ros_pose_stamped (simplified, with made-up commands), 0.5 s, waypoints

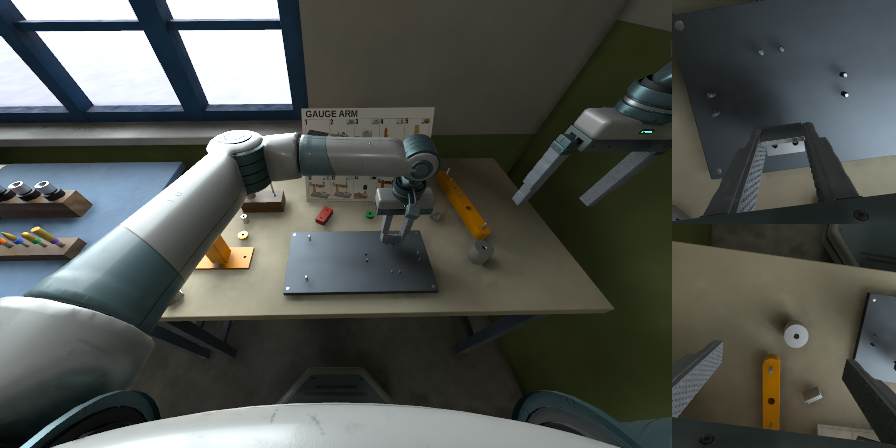R 460 -443 251, 0 0 -100, 0 100 0, 128. L 511 -162 52, 0 0 -100, -2 100 0, 40. Base. Head 0 50. Camera 132 -3 564, 64 0 -77, 0 -100 0
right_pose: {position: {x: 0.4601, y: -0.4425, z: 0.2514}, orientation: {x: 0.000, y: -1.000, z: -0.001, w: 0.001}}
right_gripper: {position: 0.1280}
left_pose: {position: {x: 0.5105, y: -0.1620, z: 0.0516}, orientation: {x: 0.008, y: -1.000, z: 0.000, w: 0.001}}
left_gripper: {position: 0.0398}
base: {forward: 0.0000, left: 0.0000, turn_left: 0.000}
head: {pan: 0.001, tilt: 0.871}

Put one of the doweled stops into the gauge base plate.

right_pose: {position: {x: 0.4601, y: -0.4424, z: 0.2514}, orientation: {x: 0.000, y: -1.000, z: -0.001, w: 0.001}}
left_pose: {position: {x: 0.5098, y: -0.1616, z: 0.0442}, orientation: {x: 0.008, y: -1.000, z: 0.000, w: 0.001}}
left_gripper: {position: 0.0295}
base: {forward: 0.0002, left: 0.0002, turn_left: 0.000}
head: {pan: 0.000, tilt: 0.871}
